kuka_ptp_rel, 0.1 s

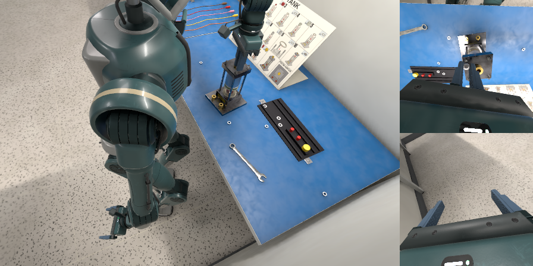R joints 1 24 -114 36 -79 43 -166, -183 -311 478, -82 -1 -57, -1 100 0, 110. L joints 130 33 -104 121 -57 81 -85, 323 88 1112, 1 -1 -100, -24 97 -1, 14. Torso joints 406. Base. Camera 165 -491 1568, 6 55 -84, 100 2 9

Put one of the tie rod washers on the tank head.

R: PTP_REL {A1 0.02, A2 0.02, A3 -0.03, A4 0.07, A5 -0.03, A6 -0.01, A7 0.08}
L: PTP_REL {A1 -0.22, A2 0.05, A3 -0.14, A4 0.39, A5 -0.34, A6 -0.32, A7 0.27}
L: GRIP(11.3)
